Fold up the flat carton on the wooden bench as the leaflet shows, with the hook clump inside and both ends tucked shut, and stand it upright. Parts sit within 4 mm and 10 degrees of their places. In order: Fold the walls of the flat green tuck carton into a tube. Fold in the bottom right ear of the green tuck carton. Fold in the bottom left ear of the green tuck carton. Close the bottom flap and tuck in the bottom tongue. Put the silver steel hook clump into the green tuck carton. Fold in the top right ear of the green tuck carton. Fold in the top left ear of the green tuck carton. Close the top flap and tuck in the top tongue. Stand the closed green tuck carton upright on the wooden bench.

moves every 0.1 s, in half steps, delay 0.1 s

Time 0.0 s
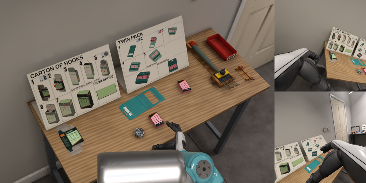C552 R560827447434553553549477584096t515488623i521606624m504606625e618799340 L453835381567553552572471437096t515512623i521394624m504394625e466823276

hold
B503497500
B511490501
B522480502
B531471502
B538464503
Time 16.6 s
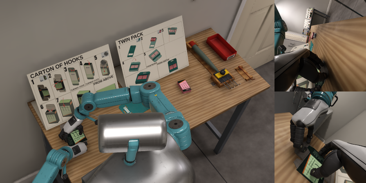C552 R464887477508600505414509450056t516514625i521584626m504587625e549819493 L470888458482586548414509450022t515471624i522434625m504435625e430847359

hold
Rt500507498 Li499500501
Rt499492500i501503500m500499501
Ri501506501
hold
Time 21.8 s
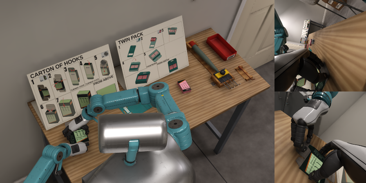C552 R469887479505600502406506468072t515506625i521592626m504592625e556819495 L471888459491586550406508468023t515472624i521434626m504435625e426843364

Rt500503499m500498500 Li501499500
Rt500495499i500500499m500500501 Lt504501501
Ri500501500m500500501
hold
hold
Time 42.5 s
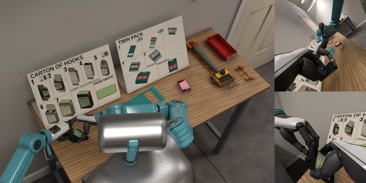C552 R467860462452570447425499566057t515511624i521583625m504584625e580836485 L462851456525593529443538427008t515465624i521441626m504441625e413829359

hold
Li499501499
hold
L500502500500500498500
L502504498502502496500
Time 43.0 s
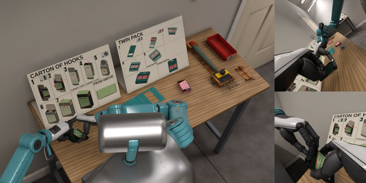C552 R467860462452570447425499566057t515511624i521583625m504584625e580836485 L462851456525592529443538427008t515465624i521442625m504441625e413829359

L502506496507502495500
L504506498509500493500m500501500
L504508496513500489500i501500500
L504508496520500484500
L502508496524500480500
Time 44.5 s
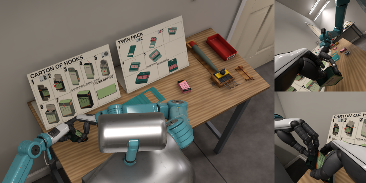C552 R467860462452570447425499566058t515510624i521583625m504583626e580836485 L465849457535585540448553433010t515467625i521442625m504442625e415832355

L512510503t502496499
L512510503t502496499
Rt507531494 L510512503
L508510503t502496499
L508508503t503496499
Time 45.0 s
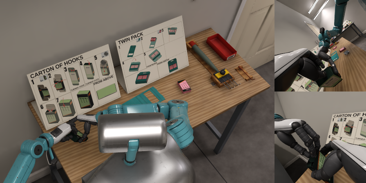C552 R468861462453571447425499566058t511510624i520583625m504584626e581836485 L466851457534585540448553433009t514466625i521442625m504442625e415833356

Rt510531494 Lt503496499
Lt503495499
hold
L508506501t504495499
L510506497
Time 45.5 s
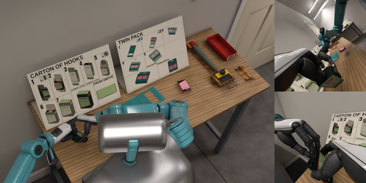C552 R468861462453571447425499566058t512510624i520582625m504583626e581836485 L467851457534585540448552433008t514465624i521442625m504442625e415833356

Rt510532494 L513506495
L513506495t505496499
L512506497t506496499
L510506497
L510506499t506495499
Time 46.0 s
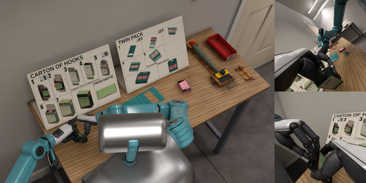C552 R468861462453571447425499566058t513510624i520582625m504583626e581836485 L468851456534585540448552433008t514465624i521442625m504442625e415833355

R494494495 Lt506495499
Rt511533494i499481497m500489497
L506506501
hold
R492500495505500494500 L497490494498502502500t505495499
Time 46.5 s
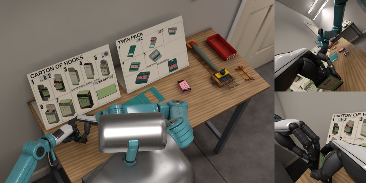C552 R468861462453571447425499566057t514510624i519582625m504582625e581836485 L468851456534585540448552433008t515465624i521442625m504442625e415833355

R488512495516502486500 L480462484495502506500
R486524497525504477500 L460440482491504509500
R488528499527504475500t500531494i501479497m500491498e447502502 L448434482486506515500t499500500
R488528501527504475500 L455450489486504515500t496503501
R490528501527504475500t497530494 L478476496t496504501
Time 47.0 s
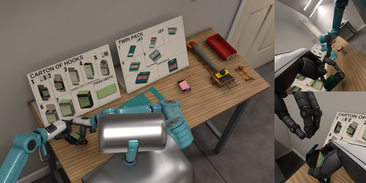C552 R465867462466587464426499567056t522511624i520583625m504582625e569837485 L459838452526591531441541430005t518462624i521442625m504442625e409822356

R490528499527504475500
R488530499527502475500t497530494
R488530497527502475500
R488530499527502477500
R488530499524502478500
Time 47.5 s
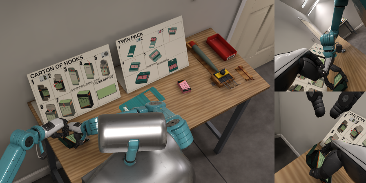C552 R463876463487598488428499569056t517512624i520583625m504583625e554838482 L458838452526592530440540430007t516464624i521442625m504442625e409821356

R490528499522502480500
R494528497518502486500e463500488
R496530500511502491500e479502492
R498532500t499529494m501489498
R500532500500500498500
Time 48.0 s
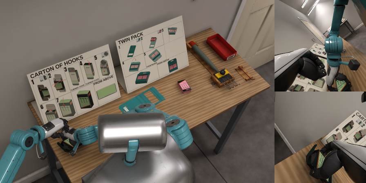C552 R462884463499600501429498570056t517512624i520583625m504583625e546839479 L458838452526592530440540430007t516464624i521442625m504442625e409822356

R500524498
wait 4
Rt501515498i500490499m500494499
Rt501500500i500499500m500499500
Rt500499500i500501500m500501500
Rt500499500i500502500m500502500
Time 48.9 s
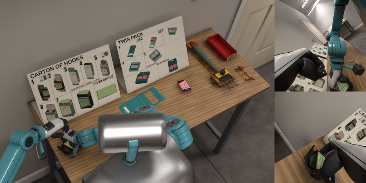C552 R462886463499600501429498570059t515509624i521583625m504584625e546840478 L458838452526592530441540430007t516464624i521442625m504442625e409822356

Rt500499500i500502500m500502500
R500502500t500498500i500503500m500503500
Rt500491500i500508500m500509500
Ri500509500m500509500
Rt501495500i500505500m500505500
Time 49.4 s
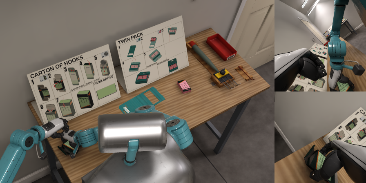C552 R462887463499600501429499570072t514504624i521590625m504591625e546840478 L458838452526592530441540430007t516464624i521442625m504442625e409822356

Rm500500501
Ri500499500
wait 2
R500500500498498498500t500508500i500494500m500495499
Rt500513500i500489500m500489499
Rt500514500i500488500m500488500
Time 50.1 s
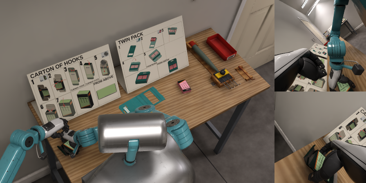C552 R462887463500600500428500570066t515507624i521588625m504588625e546840478 L458838452526592530441540430007t516464624i521442625m504442625e409822356

Rt500512500i501488500m500488500
Rt500505500i500497500m500499500
Rt501517499i500491500m500497499
Rt502530495i499484498m500493498
R502498500t502532494i500481497m500490498
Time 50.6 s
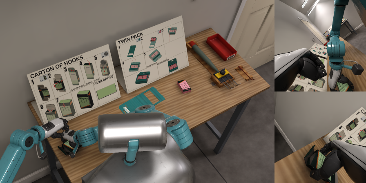C552 R462887463500600500428500569058t515511624i521584626m504584625e546840478 L458838452526592530441540430007t516464624i521442625m504442625e409822356

R502490500t502531494i500479497m500488498
R500480500i500478497
Ri499478497
R500494500
hold
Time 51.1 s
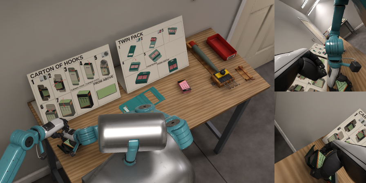C552 R462884463500600500428500570057t516513624i521584625m504585625e546839479 L458838452526592530441540430007t516464624i521442625m504442625e409822356

hold
R500508502
R500514502
R500510500
hold
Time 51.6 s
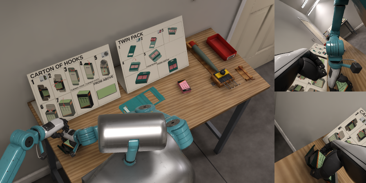C552 R462886463500600500428500570057t516513624i521584625m504585625e546840478 L458838452526592530441540430007t516464624i521442625m504442625e409822356

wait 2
Rt501515498i500489499m500494499
Rt500501500i500499500m500499500
Rt500499500i500501500m500501500
Rt500499500i500502500m500502500
Rt500499500i500502500m500502500
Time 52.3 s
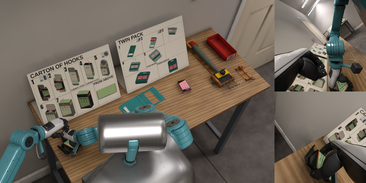C552 R462886463500600500428500569060t515510624i521586625m504586625e546840478 L458838452526592530441540430007t516464624i521442625m504442625e409822356

Rt500498500i500503500m500503500
Rt500492500i500506500m500506500
Rt500493500i500505500m500504500
Rt500495500i500502500m500501500
Rt500499500i500499500
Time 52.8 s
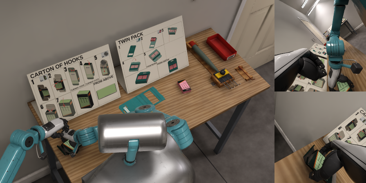C552 R462886463500600500428500569073t515503624i521592625m504591625e546840478 L458838452526592530441540430007t516464624i521442625m504442625e409822356

hold
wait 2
R502496496
R504494496
hold
hold
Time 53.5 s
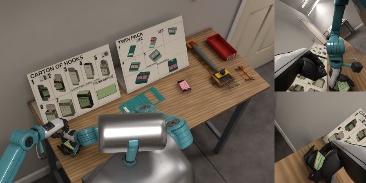C552 R462885463500600500428500569072t515503624i521591625m504590625e546840478 L458838452526592530441540430007t516464624i521442625m504442625e409822356

hold
Rt500507500i500495500m500494500
R498500502500504500500t500512500i500489500m500489500
Rt500513500i500489500m500488500
Rt499500500i500498500m500499500
R500502500t500511500i500496500m500498499
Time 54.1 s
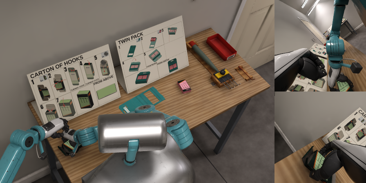C552 R462885463500600500429500571061t515508624i521584626m504583626e546840478 L458838452526592530441540430007t516464624i521442625m504442625e409822356

Rt501524497i500488499m500495498
Rt502533494i500482498m500490498
hold
Rt502531494i499479497m501487498
hold
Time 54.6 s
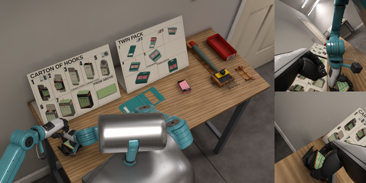C552 R462885463500600500429500571058t515511624i521584626m504584625e546840478 L458838452526592530441540430007t516464624i521442625m504442625e409822356

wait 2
Rt502524497i500485499m500491499
Rt500508500i500495500m500497500
Rt500499500i500501500m500501500
Rt500499500i500501500m500501500
Rt500499500i500502500m500502500
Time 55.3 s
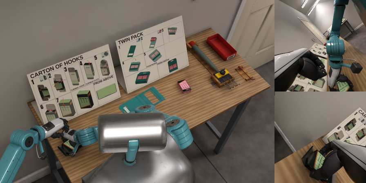C552 R462885463500600500429500571062t515508625i521586625m504585625e546840478 L458838452526592530441540430007t516464624i521442625m504442625e409822356

Rt500499500i500502500m500502500
Rt500494500i500505500m500505500
Rt500495500
Rt500497500i500502500m500502500
R500500500498500498500i500499500m500499500
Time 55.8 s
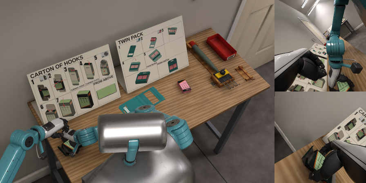C552 R462885463500600500429500571072t515504625i521590626m504590625e546840478 L458838452526592530441540430007t516464624i521442625m504442625e409822356

R500500500496500498500t500501500
hold
hold
Rt500501500i500498500m500497500
Rt500507500i500492500m500492500
Rt500511500i500489500m500488500
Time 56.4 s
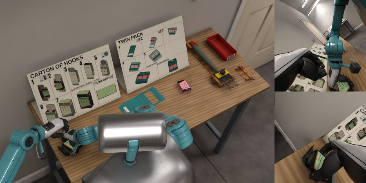C552 R462885463501600498429502571066t515506625i521587626m504586625e546840478 L458838452526592530441540430007t516464624i521442625m504442625e409822356

Rt500511500i500489500m500488500
Rt500504500i500498500m500499500
Rt501517499i500493499m500497499
Rt502529496i500486498m500494498
Rt502532495i499482498m500491498
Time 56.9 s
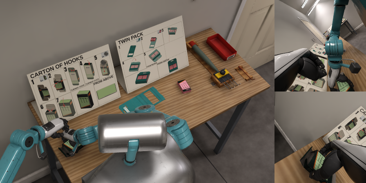C552 R462885463501600498429502571059t515509625i521583625m504583626e546840478 L458838452526592530441540430007t516464624i521442625m504442625e409822356

Rt502532494i499479497m500488497
Rm500487497
hold
hold
hold
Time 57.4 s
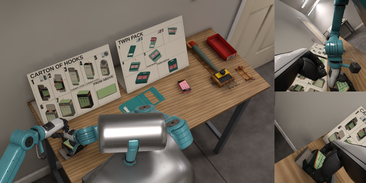C552 R462885463501600498429502571057t515510625i521581625m504582625e546840478 L458838452526592530441540430007t516464624i521442625m504442625e409822356

R500496498
R500492500
R500484500
R500478500
R500484500
